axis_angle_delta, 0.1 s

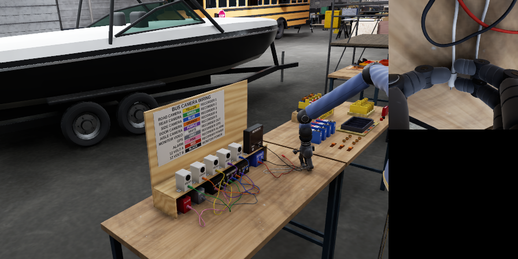R 391 -858 12, -10 -14 -98, 32 -94 10, 4, tips 0 -15 158, 15 10 159, -15 13 161. Base. Camera 553 1134 1012, 26 -90 -35, -97 -26 -5

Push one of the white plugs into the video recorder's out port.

position: -0.1 0.0 2.3; rotation: -0.02 0.93 -0.37 0.1; gripper: 0.0; thumb: 0.0 0.9 -0.5; index: 0.0 -0.6 -0.3; middle: 0.0 -0.9 -0.5
base: 0.0 0.0 0.0
